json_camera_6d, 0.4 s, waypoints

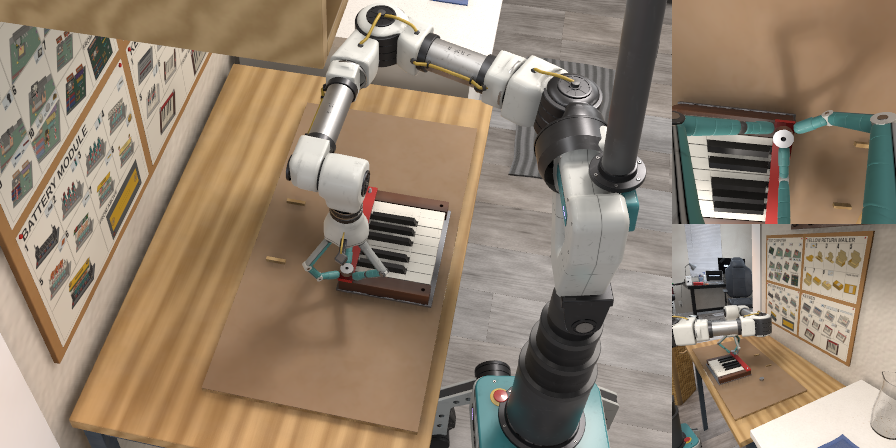R 21 108 1832, 1 64 77, -80 -45 39, 30, tips 0 -21 167, 18 11 167, -19 11 168. Base. Camera 1513, -1 -64 -77
{"arm": {"position": [0.021, 0.108, 1.832], "rotation": [-0.598, 0.622, -0.505, -0.801, -0.454, 0.390], "gripper": 0.030, "thumb": [0.000, -0.021, 0.167], "index": [0.018, 0.011, 0.167], "middle": [-0.019, 0.011, 0.168]}, "base": [0.000, 0.000, 0.000]}

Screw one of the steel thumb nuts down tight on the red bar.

{"arm": {"position": [0.021, 0.108, 1.831], "rotation": [0.330, 0.723, -0.607, -0.944, 0.261, -0.202], "gripper": 0.030, "thumb": [0.000, -0.021, 0.167], "index": [0.018, 0.011, 0.167], "middle": [-0.019, 0.011, 0.168]}, "base": [0.000, 0.000, 0.000]}
